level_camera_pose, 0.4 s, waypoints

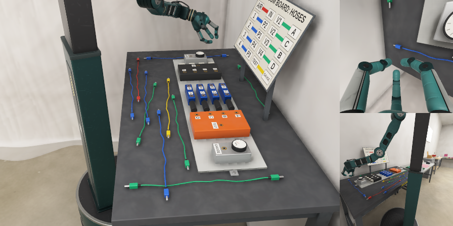R 221 543 1566, 62 78 12, -74 52 42, 25, tips 0 -21 152, 18 10 152, -18 10 152. Base. Camera 647, 0 54 84, 100 0 0
R555636641562578512426552542025t500500500i500500500m500500500 B500500500

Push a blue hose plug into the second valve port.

R562633640569571515429570494025
